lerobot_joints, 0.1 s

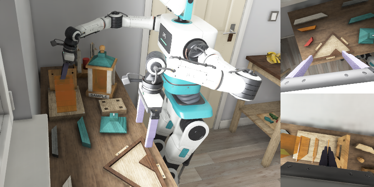R joints 90 17 -96 60 -96 73 38, 652 -119 130, 25 3 -97, 11 -99 0, 2. L joints 49 98 -37 108 98 -97 15, 344 499 235, 6 0 -100, 2 -100 0, 128. Torso joints 379. Base. Camera 553 1229 816, -21 -84 -49, -98 20 8
{"right_j1.pos": 90.3, "right_j2.pos": 17.1, "right_j3.pos": -95.6, "right_j4.pos": 59.6, "right_j5.pos": -96.0, "right_j6.pos": 73.4, "right_j7.pos": 38.0, "right_grip.pos": 2, "left_j1.pos": 49.3, "left_j2.pos": 97.5, "left_j3.pos": -36.7, "left_j4.pos": 108.1, "left_j5.pos": 98.0, "left_j6.pos": -97.4, "left_j7.pos": 15.1, "left_grip.pos": 100, "t1.pos": 379.2, "forward.pos": 0.0, "left.pos": 0.0, "turn_left.pos": 0.0}

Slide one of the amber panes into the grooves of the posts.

{"right_j1.pos": 90.4, "right_j2.pos": 17.0, "right_j3.pos": -95.6, "right_j4.pos": 59.6, "right_j5.pos": -95.9, "right_j6.pos": 73.5, "right_j7.pos": 38.1, "right_grip.pos": 0, "left_j1.pos": 49.3, "left_j2.pos": 97.5, "left_j3.pos": -36.7, "left_j4.pos": 108.1, "left_j5.pos": 98.0, "left_j6.pos": -97.4, "left_j7.pos": 15.1, "left_grip.pos": 100, "t1.pos": 379.2, "forward.pos": 0.0, "left.pos": 0.0, "turn_left.pos": 0.0}
